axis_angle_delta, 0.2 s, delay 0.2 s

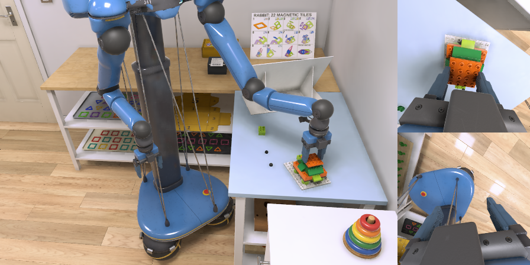R 180 -212 734, 0 0 -100, 0 -100 0, 94. L 640 292 865, 0 1 -100, -34 -94 0, 56. Base. Camera 1236 -593 1756, -68 42 -60, 56 83 -5

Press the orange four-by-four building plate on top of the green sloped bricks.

right position: 0.0 0.0 0.0
left position: -0.1 -0.1 -0.7; rotation: 0.00 0.01 1.00 1.0; gripper: 4.7
base: 0.0 0.0 0.0
